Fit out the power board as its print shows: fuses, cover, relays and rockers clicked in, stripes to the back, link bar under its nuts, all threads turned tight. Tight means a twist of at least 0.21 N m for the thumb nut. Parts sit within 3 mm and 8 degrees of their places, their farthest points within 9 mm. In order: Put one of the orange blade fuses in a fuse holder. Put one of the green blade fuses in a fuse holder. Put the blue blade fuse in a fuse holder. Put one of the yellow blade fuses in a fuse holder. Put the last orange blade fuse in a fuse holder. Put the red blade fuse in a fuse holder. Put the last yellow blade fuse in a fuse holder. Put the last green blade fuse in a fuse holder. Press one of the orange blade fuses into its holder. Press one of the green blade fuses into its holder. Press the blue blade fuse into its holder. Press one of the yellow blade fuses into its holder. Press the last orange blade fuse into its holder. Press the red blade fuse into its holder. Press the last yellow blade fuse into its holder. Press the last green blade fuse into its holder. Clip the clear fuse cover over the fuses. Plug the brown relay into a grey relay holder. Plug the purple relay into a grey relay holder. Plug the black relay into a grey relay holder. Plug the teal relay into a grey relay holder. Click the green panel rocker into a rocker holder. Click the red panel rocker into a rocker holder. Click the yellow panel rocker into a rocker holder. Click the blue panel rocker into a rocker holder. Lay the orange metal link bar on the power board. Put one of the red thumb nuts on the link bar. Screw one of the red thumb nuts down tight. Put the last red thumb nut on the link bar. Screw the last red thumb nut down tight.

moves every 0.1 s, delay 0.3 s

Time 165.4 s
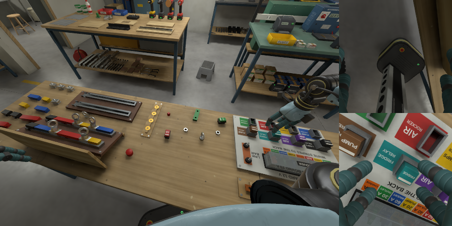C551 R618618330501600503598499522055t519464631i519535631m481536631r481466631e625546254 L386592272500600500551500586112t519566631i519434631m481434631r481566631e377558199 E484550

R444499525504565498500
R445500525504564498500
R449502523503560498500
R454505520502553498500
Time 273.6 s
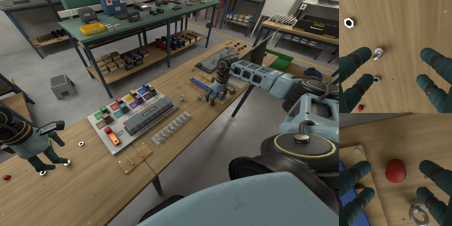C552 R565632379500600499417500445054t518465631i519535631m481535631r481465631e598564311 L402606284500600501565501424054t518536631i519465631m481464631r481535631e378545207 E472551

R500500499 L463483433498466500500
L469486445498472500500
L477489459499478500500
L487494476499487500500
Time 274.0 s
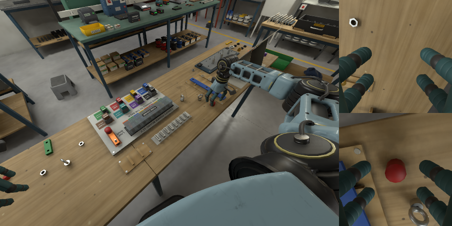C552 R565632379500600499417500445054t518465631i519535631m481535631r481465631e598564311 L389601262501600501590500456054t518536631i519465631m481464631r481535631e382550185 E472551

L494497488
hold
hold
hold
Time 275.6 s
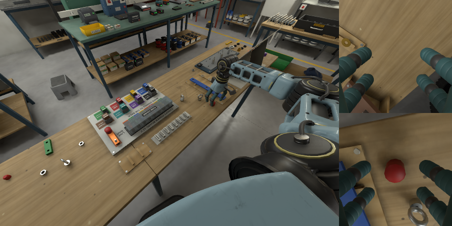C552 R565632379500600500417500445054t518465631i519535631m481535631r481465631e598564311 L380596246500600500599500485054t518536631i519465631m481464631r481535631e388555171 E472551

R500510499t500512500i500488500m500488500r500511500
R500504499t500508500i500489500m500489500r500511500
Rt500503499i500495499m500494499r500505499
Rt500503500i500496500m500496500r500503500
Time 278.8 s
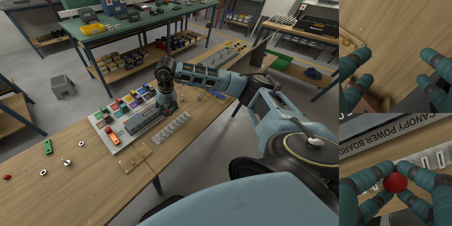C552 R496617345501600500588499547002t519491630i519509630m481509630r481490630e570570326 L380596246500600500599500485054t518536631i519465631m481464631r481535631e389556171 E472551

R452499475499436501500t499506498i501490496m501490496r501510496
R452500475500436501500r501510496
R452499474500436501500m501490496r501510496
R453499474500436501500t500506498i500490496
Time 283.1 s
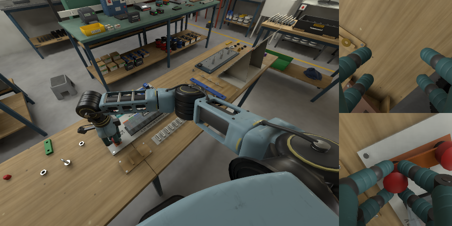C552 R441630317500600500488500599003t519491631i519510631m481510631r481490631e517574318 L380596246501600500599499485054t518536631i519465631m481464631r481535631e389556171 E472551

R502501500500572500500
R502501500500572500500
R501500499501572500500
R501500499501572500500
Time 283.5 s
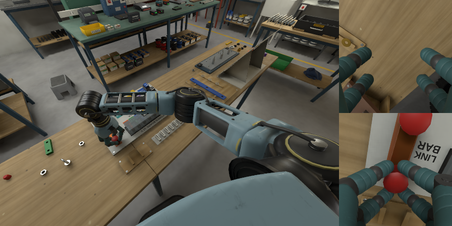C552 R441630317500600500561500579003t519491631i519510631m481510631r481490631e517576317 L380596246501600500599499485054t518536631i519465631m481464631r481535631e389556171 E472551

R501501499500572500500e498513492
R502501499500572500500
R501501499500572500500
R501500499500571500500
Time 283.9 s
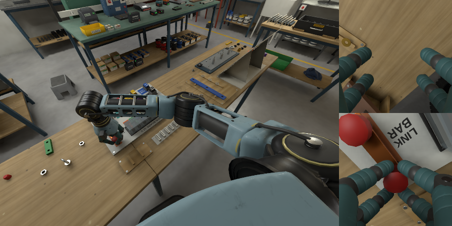C552 R441630317500600500600500502003t519491631i519510631m481510631r481490631e517580316 L380597246501600500599499485054t518536631i519465631m481464631r481535631e389556171 E472551

R501501499500571500500
R501500500500571500500
R501501500500572500500
R501501500500572500500e499502497
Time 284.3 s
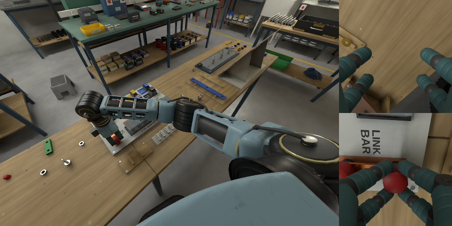C552 R441630317500600500556500417003t519490631i519510631m481510631r481490631e517585313 L380596246501600500599499485054t518536631i519465631m481464631r481535631e389556171 E472551

R501501499500572500500
R501500500500571500500e500496502
R501500500500569500500
R501500500500557500500
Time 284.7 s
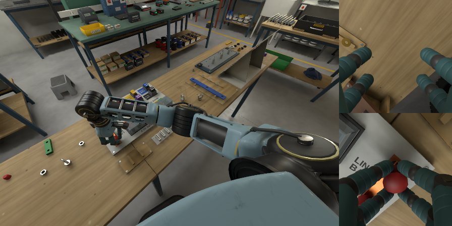C552 R441630317500600500471500404003t519490631i519510631m481510631r481490631e516587311 L380596246501600500599499485054t518536631i519465631m481464631r481535631e389556171 E472551

R502500499500542500500
R501500500500523501500
R501501500500510501500
hold
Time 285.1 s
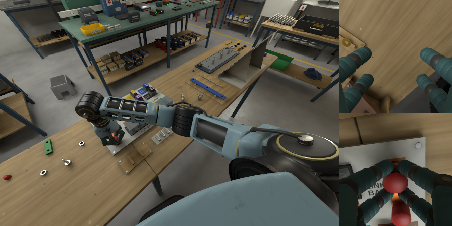C552 R441630317500600500412500453003t519490631i519510631m481510631r481490631e516588310 L380596246501600500599499485054t518536631i519465631m481464631r481535631e389556171 E472551

hold
hold
R501500500500497500500t500501500i500499500r500499500
R501500500500490500500i500499500m500499500r500499500
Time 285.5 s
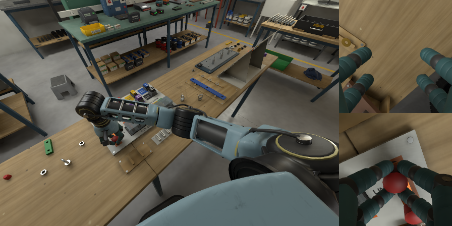C552 R441630317500600500406500466003t519490631i519510631m481510631r481490631e516588310 L380596246501600500599499485054t518536631i519465631m481464631r481535631e389556171 E472551

R501500500500473500500t500499500i500501500m500501500
R502500500500454500500t500496500i500503500m500504500r500497500
R502500500500440500500t500494500i500505500m500507500r500495500
R502499500500433500500t499490500i500509500m500511500r500491500
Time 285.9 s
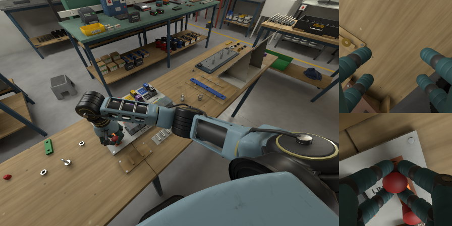C552 R441630317500600500411500454004t519490631i519510631m481509631r481489631e516587310 L380596246501600500599499485054t518536631i519465631m481464631r481535631e389556171 E472551

R501499499500430500500r500494500
R501499499500429500500t500496500i500504500m500504500r500497500
R501499499500429500500
R502498500500429500500t500501500m500499500
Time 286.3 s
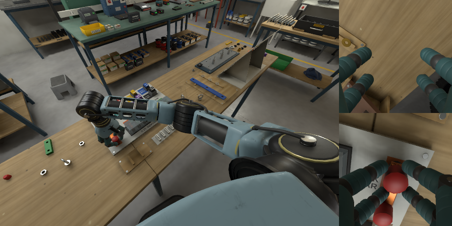C552 R441630317500600500459500409018t519482631i519517632m481517631r481483631e517584313 L380596246501600500599499485054t518536631i519465631m481464631r481535631e389556171 E472551

R502499500500428500500e500492504
R502499500500428500500
R501499499500429500500
R501498499500429500500
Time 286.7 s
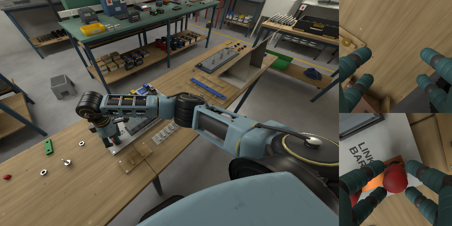C552 R441630317500600500545500411022t519481631i519519632m481520631r481481631e517580316 L380596246501600500599499485054t518536631i519465631m481464631r481535631e389556171 E472551

R501499499500429500500
R502499500500429501500
R502499500500429501500
R502499500500429500500
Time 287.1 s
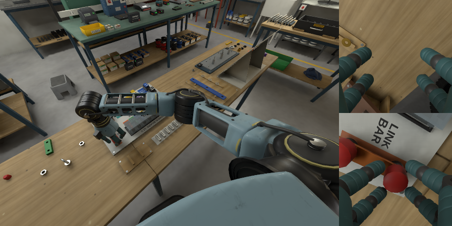C552 R441630317501600500598499479022t518481631i519519632m481519631r481481631e517577317 L380596246501600500599499485054t518536631i519465631m481464631r481535631e389556171 E472551

R502499500500429500500
R501498499500429500500e498495501
R501499500500429500500
R501499500500428500500
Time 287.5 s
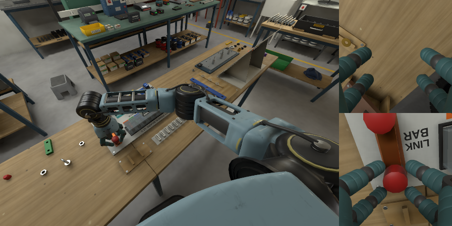C552 R441630317500600500578500562022t518481631i519519632m481519631r481481631e518573319 L380596246501600500599499485054t518536631i519465631m481464631r481535631e389556171 E472551

R502499500500428500500
R502499499500429500500
R502498499500429500500
R501499499500430500500
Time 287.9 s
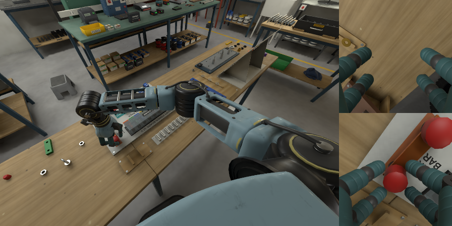C552 R441630317500600500490500599022t518481631i519519632m481519631r481481631e518570320 L380596246501600500599499485054t518536631i519465631m481464631r481535631e389556171 E472551

R501499500500435500500
R501499500500445500500
R501499500500464500500
R501499500500482500500
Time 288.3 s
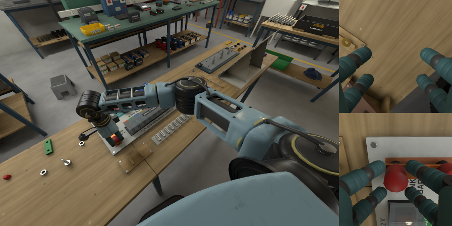C552 R441629317500600500424500565022t518481631i519519632m481519631r481481631e518568320 L380596246501600500599499485054t518536631i519465631m481464631r481535631e389556171 E472551

hold
R502499499
R502500499500500500500
hold
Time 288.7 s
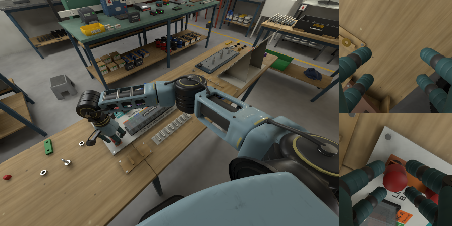C552 R441629317500600500404500528022t518481631i519519632m481519631r481481631e517567321 L380596246501600500599499485054t518536631i519465631m481464631r481535631e389556171 E472551

hold
Rt500505500i500494500m500494500r500506500
R501500499
Rt500505500i500494500m500494500r500506500
Rt500505500i500495500m500495500r500505500
R502500500500501500500t500503499i500494498m500495498r500505498
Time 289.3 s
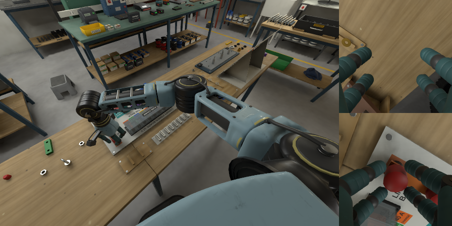C552 R441629317500600500404500528015t518484631i519515632m481516631r481485631e517567321 L380596246501600500599499485054t518536631i519465631m481464631r481535631e389556171 E472551

R502500500500505500500t500505498i500491496m500491496r500509496
R501500500500520500500i500492496
R501499500500538500500
R501499499500555500500t500504498i500492497m500492497r500508497e500508497
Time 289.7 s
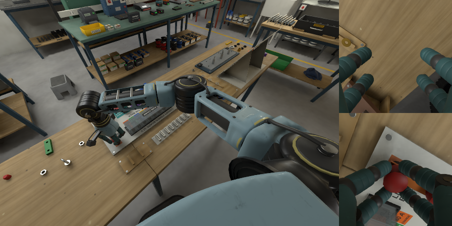C552 R441630317500600500405500530005t518489630i519510631m481511631r481489631e517567321 L380596246501600500599499485054t518536631i519465631m481464631r481535631e389556171 E472551

R502499499500565500500
R502499499500569500500t500505498i500492496m500491496r500509496
R502499499500571500500t500505498i500491496m500490496r500510496
R502499499500571500500t500506498i500490496m500489496
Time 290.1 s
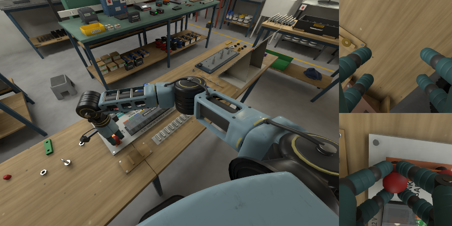C552 R441630317500600500429500571002t519490630i519508630m481510630r481490630e517568320 L380596246501600500599499485054t518536631i519465631m481464631r481535631e389556171 E472551

R502499499500571500500r500510496
R501499499501571500500
R501499499500572500500r500511495
R501499499500572500500i500490495
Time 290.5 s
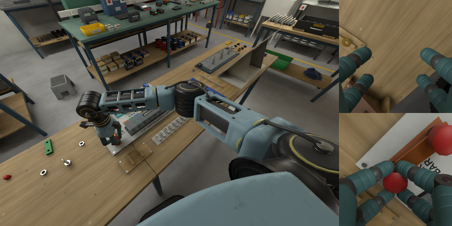C552 R441630317501600499520500598000t519491629i519508630m481509630r481491630e518571319 L380597246501600500599499485054t518536631i519465631m481464631r481535631e389556171 E472551

R501499499500572500500m500489495e499510496
R501499499500571500500
R501499499500571500500
R501499499500571500500
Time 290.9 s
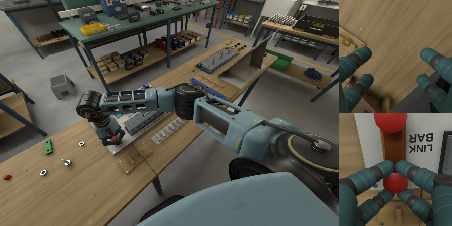C552 R441630317500600499583500556000t519491629i519508630m481509630r481491630e517572319 L380596246501600500599499485054t518536631i519465631m481464631r481535631e389556171 E472551

R501499499500571499500
R501499499500571499500
R501499499500572499500e497511493
R501499499501572500500
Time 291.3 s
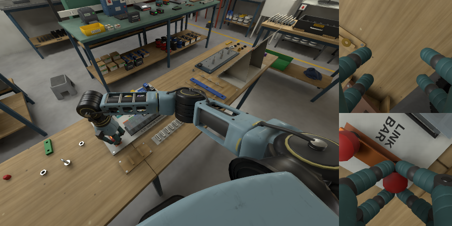C552 R441630317500600499592500461000t519491629i519508630m481509630r481491630e518577317 L380596246501600500599499485054t518536631i519465631m481464631r481535631e389556171 E472551

R501499499501572500500
R501499500500571500500
R501499500500571500500
R501499500500571500500
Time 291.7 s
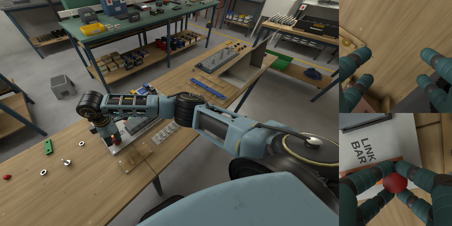C552 R441630317500600500527500404000t519491629i519508630m481509630r481491630e518581315 L380596246501600500599499485054t518536631i519465631m481464631r481535631e389556171 E472551

R501499500500571500500
R501499500500567500500e497512490
R501499500500561500500
R501499500500543500500
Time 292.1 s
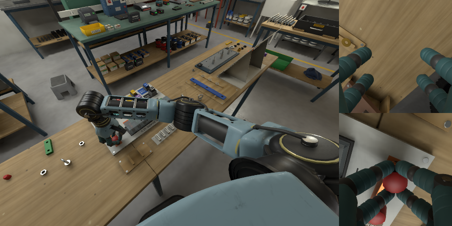C552 R441630317500600500443500418000t519491629i519508630m481509630r481491630e517584313 L380596246501600500599499485054t518536631i519465631m481464631r481535631e389556171 E472551

R502499500500524500500
R502499500500509500500t499504499i500492497m500492497r500509497
Rt499503499i500493497m500493497r500508497
Rr500507497
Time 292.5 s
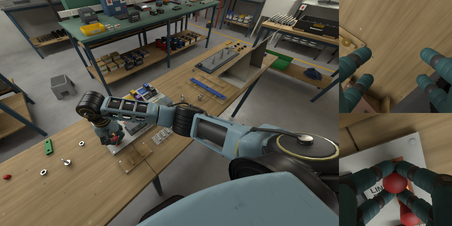C552 R441630317500600500407500463000t519491629i519508630m481508630r481491630e517587311 L380596246501600500599499485054t518536631i519465631m481464631r481535631e389556171 E472551

Ri500493497
hold
Rm500493497
R501499500500497500500t500500499i500497498m500497498r500503498
R501499500500491500500t500494501i500505500m500504500r500496500
R501499500500474500500t500491501i500510501m500509501r500491501
R502499500500455500500t500491501i500510501m500510501r500491501
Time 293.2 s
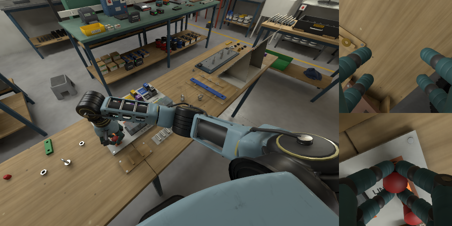C552 R441630317500600500407500464001t519491630i519508630m481509630r481491630e517587311 L380596246501600500599499485054t518536631i519465631m481464631r481535631e389556171 E472551

R502499499500440500500i500509501m500509501r500492501
R501499499500433501500i500504500m500504500r500497500
R501499499500430501500i500501500m500501500
R501499500500429501500
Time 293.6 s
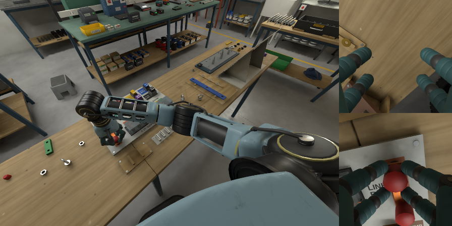C552 R441630317500600500426500433019t519482631i519517631m481517631r481483631e517585313 L380596246501600500599499485054t518536631i519465631m481464631r481535631e389556171 E472551

R502499500500429500500m500499500
R502499500500429500500e499491504
R502499499500428500500
R501499499500428500500
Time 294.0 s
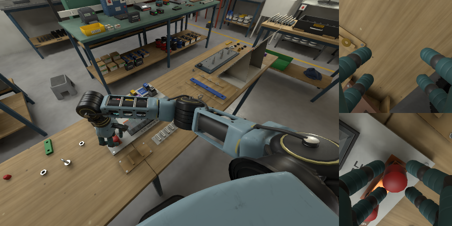C552 R441630317500600500492499400023t519481631i519519631m481520631r481481631e518581315 L380596246501600500599499485054t518536631i519465631m481464631r481535631e389556171 E472551

R501499499500429501500
R501499500500429501500
R502499500500429501500
R502499500500429500500
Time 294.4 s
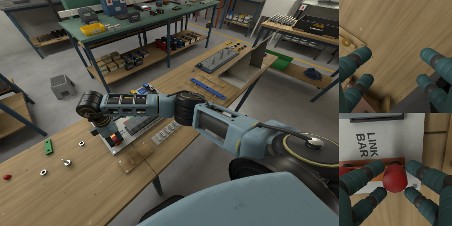C552 R441630317500600499573499431022t519480631i519519631m481519631r481481631e518578317 L380596246501600500599499485054t518536631i519465631m481464631r481535631e389556171 E472551

R502499500500429500500
R501499500500429500500
R501499499500429501500e499496501
R501499499500428501500
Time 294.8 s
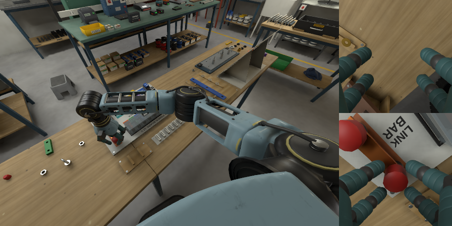C552 R441630317501600499597500523022t519480631i519519631m481519631r481481631e517573319 L380596246501600500599499485054t518536631i519465631m481464631r481535631e389556171 E472551

R502499499500428501500
R502499500500429500500
R502500500500429500500
R501499500500429500500
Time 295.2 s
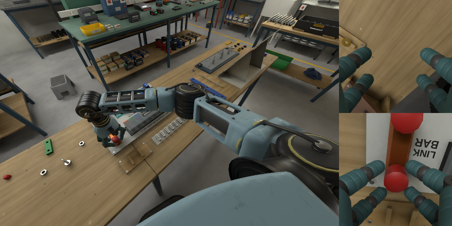C552 R441630317501600500553500585022t519480631i519519631m481519631r481481631e517572319 L380596246501600500599499485054t518536631i519465631m481464631r481535631e389556171 E472551

R501499500500429500500
R501499499500430500500
R502499499500435500500
R502499500499444500500
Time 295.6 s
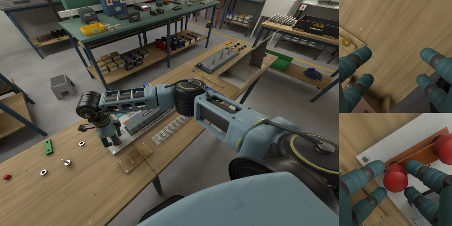C552 R441630317500600500468500595022t519480631i519519631m481519631r481481631e517569320 L380596246501600500599499485054t518536631i519465631m481464631r481535631e389556171 E472551

R502499500499463500500
hold
hold
hold
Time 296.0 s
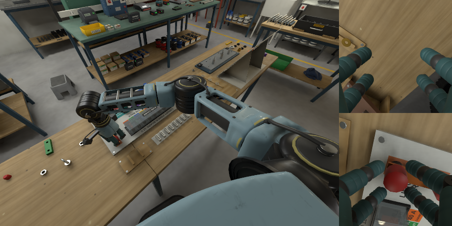C552 R441630317500600500407500536022t519480631i519519631m481519631r481481631e517567321 L380596246501600500599499485054t518536631i519465631m481464631r481535631e389556171 E472551

hold
R501500499t500504500i500495500m500495500r500505500
R501501499
Rt500504500m500495500
Rt500504500i500495500m500495500r500505500
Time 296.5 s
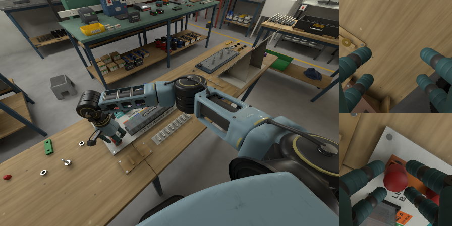C552 R441630317500600500404500527022t519480631i519519631m481519631r481481631e517567321 L380596246501600500599499485054t518536631i519465631m481464631r481535631e389556171 E472551

Rt500504500i500495500m500496500
R502500500500505500500t500504500r500504500
R502500500500520500500t500501499i500497498m500496498r500504498
R501500500500538500500t500503498i500493496m500491496r500508496e500506498
